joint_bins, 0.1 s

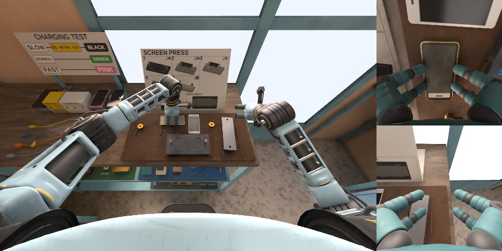R joints 5 36 -14 125 -164 78 -60, 521 -263 123, 69 -4 -72, -2 -100 4, 49, tips 19 -32 116, 19 32 117, -19 32 117, -19 -33 116. L joints 60 11 -68 60 -125 90 -133, 543 79 17, -2 5 -100, -100 -4 2, 43, tips 19 30 115, 19 -29 115, -19 -29 115, -19 30 115. Torso joints 757. Base. Head 0 56. Camera 123 -1 595, 56 0 -83, 0 -100 0

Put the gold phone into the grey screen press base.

128 128 128 128 128 128 128 112 128 128 128 128 128 128 128 128 128 128 128 128 128 129 128 129 128 129 129 64 128 128 128 128 128 128 128 128 128 128 128 128 128 128 128 128 128 128
